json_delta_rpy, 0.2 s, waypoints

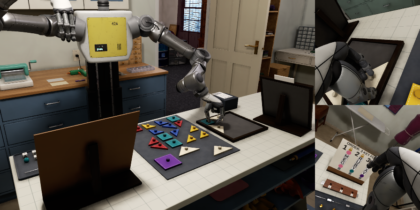R 531 -239 1318, 0 0 -100, 100 0 0, 104, tips 9 -10 133, 25 112 135, 7 113 135, -11 113 131. L 598 415 880, 0 0 -100, -44 -90 0, 24, tips 15 -31 134, 26 -71 135, 7 -71 136, -11 -43 71. Base. Camera 1603 -327 1423, -86 37 -35, 39 92 0

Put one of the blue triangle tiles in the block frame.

{"right": {"position": {"x": -0.2, "y": -0.2, "z": 0.0}, "rotation": {"roll": 0.0, "pitch": -0.1, "yaw": 0.0}}, "left": {"position": {"x": -14.2, "y": -51.7, "z": 2.5}, "rotation": {"roll": 0.0, "pitch": 0.0, "yaw": -11.3}, "grip": 0.24, "thumb": {"thumb_x": 0.0, "thumb_y": -0.2, "thumb_z": 0.0}, "index": {"index_x": 0.0, "index_y": -0.2, "index_z": 0.1}, "middle": {"middle_x": 0.0, "middle_y": 0.2, "middle_z": 0.1}, "ring": {"ring_x": 0.0, "ring_y": 0.0, "ring_z": 0.1}}}
